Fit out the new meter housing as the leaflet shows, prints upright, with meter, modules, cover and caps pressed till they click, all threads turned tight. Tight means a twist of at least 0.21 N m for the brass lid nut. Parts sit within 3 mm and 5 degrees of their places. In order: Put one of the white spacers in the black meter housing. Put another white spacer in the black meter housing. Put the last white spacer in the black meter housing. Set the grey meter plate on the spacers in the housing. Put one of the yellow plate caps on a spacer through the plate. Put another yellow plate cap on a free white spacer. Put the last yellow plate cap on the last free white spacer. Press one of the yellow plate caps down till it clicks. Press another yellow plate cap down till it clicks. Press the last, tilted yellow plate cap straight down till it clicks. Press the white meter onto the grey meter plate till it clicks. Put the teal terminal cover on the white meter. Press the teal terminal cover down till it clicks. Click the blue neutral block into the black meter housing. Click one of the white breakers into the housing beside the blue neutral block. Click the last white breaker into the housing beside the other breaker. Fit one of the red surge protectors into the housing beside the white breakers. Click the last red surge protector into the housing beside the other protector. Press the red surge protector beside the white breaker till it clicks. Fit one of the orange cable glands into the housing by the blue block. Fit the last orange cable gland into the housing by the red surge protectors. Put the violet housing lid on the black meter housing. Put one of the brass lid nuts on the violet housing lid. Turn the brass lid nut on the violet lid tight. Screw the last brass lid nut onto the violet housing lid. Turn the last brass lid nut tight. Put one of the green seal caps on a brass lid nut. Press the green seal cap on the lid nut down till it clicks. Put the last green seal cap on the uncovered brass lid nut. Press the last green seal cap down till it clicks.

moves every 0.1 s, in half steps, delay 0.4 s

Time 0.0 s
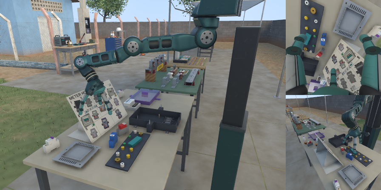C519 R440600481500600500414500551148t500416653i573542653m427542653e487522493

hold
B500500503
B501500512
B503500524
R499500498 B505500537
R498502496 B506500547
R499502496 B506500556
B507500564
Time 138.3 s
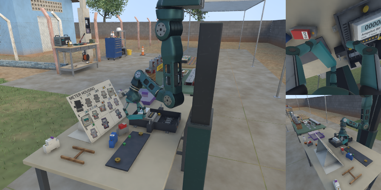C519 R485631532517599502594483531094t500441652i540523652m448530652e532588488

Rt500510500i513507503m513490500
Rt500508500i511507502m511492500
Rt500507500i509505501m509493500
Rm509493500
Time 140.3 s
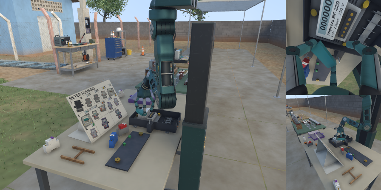C519 R507631546504600494576493435095t500441652i542524652m448530652e525586473

R525538515506532498500t500513499i509505502m516488499
R508532506t500510500i512507503m513490500
R502518501t500509500i511507502m511491500
R500510500499500498500t500507500i509505501m509492500
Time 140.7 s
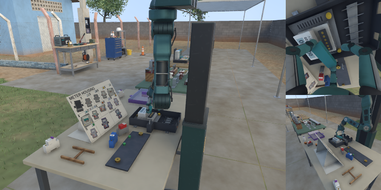C519 R521633554499600498525499403082t500442652i526515649m448530652e521585472

R500506500i506504500m508493500
Rt500509500i501501500m511491500
Rt500514500i494496499m517488499
Rt500521498i485491497m525483496
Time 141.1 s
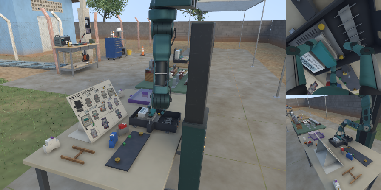C519 R523639555500600500516500401092t500441652i538522652m448530652e521585472

Rt500524498i482490496m529481495
Rt500520498i491495498m525483496
Rt500515499i503502501m519486498
Rt500511500i512507503m513490500
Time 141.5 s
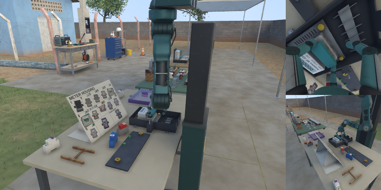C519 R523640555500600500516500401092t500441652i538522652m448530652e521585472

R496502501499500498500t500509500i513508503m511491500
R492504502499500496500t500507500i511506502m509492500
R490506503t500506500i507504501m508493500
R496508501t500508500i503502500m510492500
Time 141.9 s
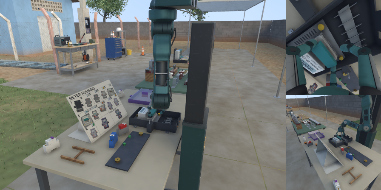C519 R523640555500600500516500401085t500442652i529517650m448530652e521585472

R498508501t500512500i496498499m515489499
R500510500t500518499i488493498m522485498
R500510500t500523498i482490496m528481496
R500510500t500520498i489493497m525483496
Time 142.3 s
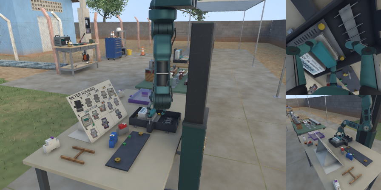C519 R522641556502600499516499401095t500441652i541524653m448530652e522585473

R499512498t500515499i501500500m520486498
R500500500500500500500t500511500i509505502m516488499
R500498500498500499500t500510500i511506502m514489499
Rm514489499
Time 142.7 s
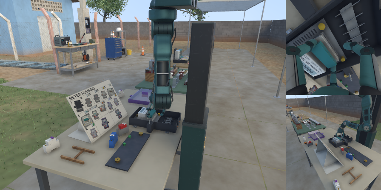C519 R522642556502600500516500401084t500442652i529517650m448530652e522585472

Rm514489499
Rm514489499
Rm514489499
Rt500510500i501501501m513490500
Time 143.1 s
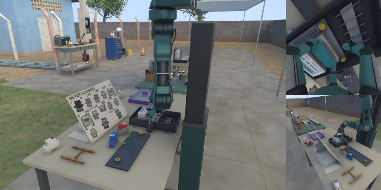C519 R522642556502600500516500401090t500441652i535520651m448530652e522585472

R500496500t500509500i502501501m511491500
R500494500i503501501m511491500
R500490500t500510500i501500500m512490500
R499490498t500512500i497499499m515489499
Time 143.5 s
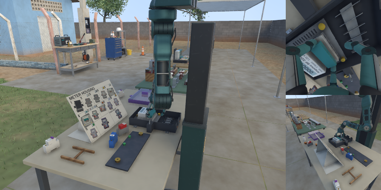C519 R522642556502600500516499401092t500441652i537522651m448530652e522585473

R499492498t500514500i495497499m517488499
R500494500i495497499m517487498
Rt500513500i498499500m516488499
Rt500511500i502501501m514489500
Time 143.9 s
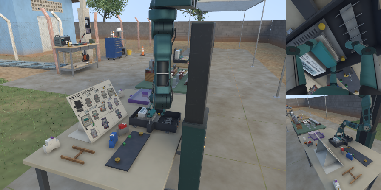C519 R522641556502600500516499401093t500441652i539523652m448530652e522585472

Rt500509500i505503501m511491500
Rt500508500i506504501m509492500
Rt500507500i505503500m509492500
Rt500510500i500500499m512490500
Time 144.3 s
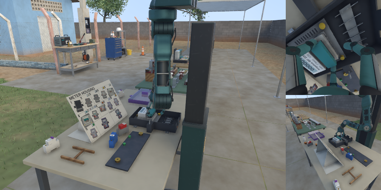C519 R522640556502600500516499401090t500441653i535520652m448530652e522585473

Rt500514499i493496499m518487499
Rt500521498i485492497m525483497
Rm526482496
R502502499498500501500t500517499i495497499m521485498
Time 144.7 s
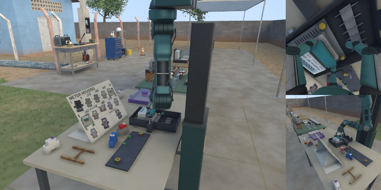C519 R522640556502600500516499401095t500441653i541524652m448530652e522585473

R502504499496500501500t500513500i505503502m517488499
R500508500t500510500i510506503m513490500
R498510501t500508500i511506502m511491500
R500510500t500507500i509505501m509492500
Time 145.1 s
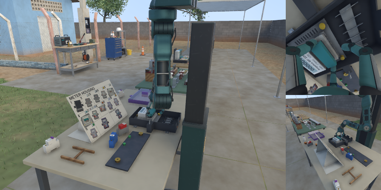C519 R522640556502600499516499401084t500442652i528516650m448530652e522585473

R500510500t500506500i507504500m508493500
R500512500t500508500i502501500m510492500
R500514500t500512500i495497499m516488499
Rt500518499i487493498m523484498
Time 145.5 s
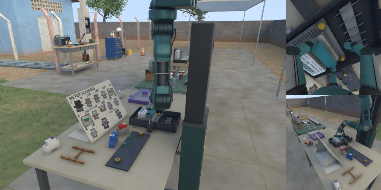C519 R522642556502600498516498401093t500441652i539522652m447530652e522586473

Rt500522498i483490496m529481496
R500500500t500518499i491495498m524484497
Rt500517499i498499500m523484498
Rm523484497
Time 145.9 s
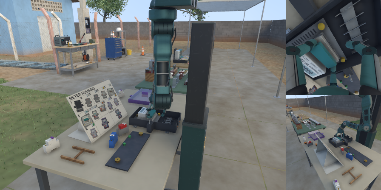C519 R522643556501600499516499401091t500442652i537521652m447530652e522586473

Rm523484498
Rm523484497
Rm523484498
Rt500512500i507504501m516488499
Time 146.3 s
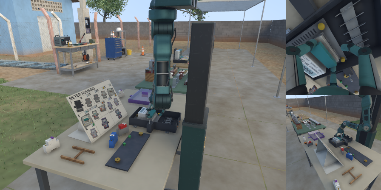C519 R522643556502600498516498401085t500442652i529517650m448530652e522586473

R502496499t500509500i510505502m513490500
R502492499t500507500i511506501m511491500
R500490500t500507500i508505501m510492500
R498490501t500507500i506503500m509493500
R500492500t500510500i501500500m512491500
R501494502t500514500i493496499m518488499
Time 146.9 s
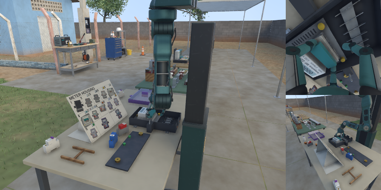C519 R522643556502600498516498401091t500441652i536521652m447530652e522586473

Rt500521498i485491497m526483497
R500498500t500523498i483490496m529481496
Rt500520498i492495498m525484497
Rt500515499i504502501m519487498
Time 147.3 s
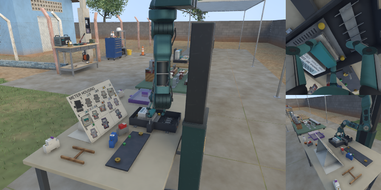C519 R522641556502600498516498401095t500441652i541524652m448530652e522586473

Rt500511500i511506503m514489499
Rt500509500i512507503m512491500
Rt500508500i510506502m510492500
Rt500507500i507504501m509493500
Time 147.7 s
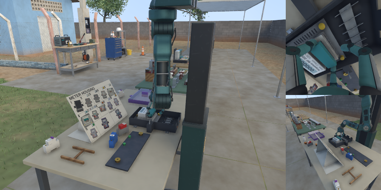C519 R522640556502600498516498401083t500442652i526515649m448530652e522586474

R500502500498498501500m509492500
R499504502492498502500t500511499i497498499m514490499
R499506502490498503500t500517499i489494498m521486498
R499508502t500523498i482490496m528481496
